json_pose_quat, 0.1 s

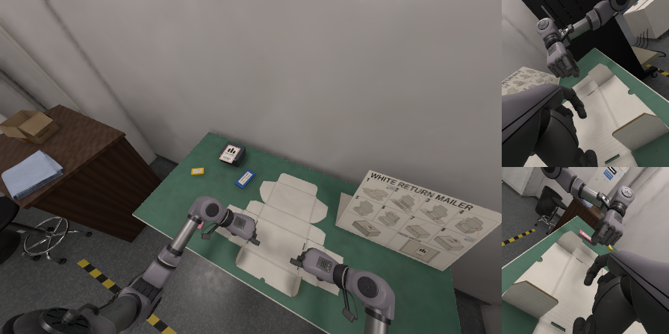R 364 -115 939, 7 18 -98, 7 98 18, 30, tips 15 15 109, 24 77 110, 5 43 74, -11 40 66, -27 38 59. L 364 113 938, 7 -18 -98, -8 98 -18, 29, tips 15 -16 108, 24 -77 109, 5 -43 74, -11 -40 66, -27 -37 60. Base. Camera 226 32 1649, 52 25 -81, 44 -90 0
{"right": {"position": [0.364, -0.115, 0.939], "rotation": [0.031, 0.040, 0.995, 0.091], "gripper": 0.030, "thumb": [0.015, 0.015, 0.109], "index": [0.024, 0.077, 0.110], "middle": [0.005, 0.043, 0.074], "ring": [-0.011, 0.040, 0.066], "little": [-0.027, 0.038, 0.059]}, "left": {"position": [0.364, 0.113, 0.938], "rotation": [0.031, -0.042, 0.995, -0.090], "gripper": 0.029, "thumb": [0.015, -0.016, 0.108], "index": [0.024, -0.077, 0.109], "middle": [0.005, -0.043, 0.074], "ring": [-0.011, -0.040, 0.066], "little": [-0.027, -0.037, 0.060]}, "base": [0.000, 0.000, 0.000]}

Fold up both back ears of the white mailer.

{"right": {"position": [0.411, -0.133, 0.931], "rotation": [0.052, 0.040, 0.995, 0.078], "thumb": [0.016, 0.015, 0.109], "index": [0.024, 0.077, 0.109]}, "left": {"position": [0.411, 0.132, 0.931], "rotation": [0.053, -0.044, 0.995, -0.075], "thumb": [0.016, -0.015, 0.108], "index": [0.024, -0.077, 0.110], "middle": [0.005, -0.043, 0.075]}}
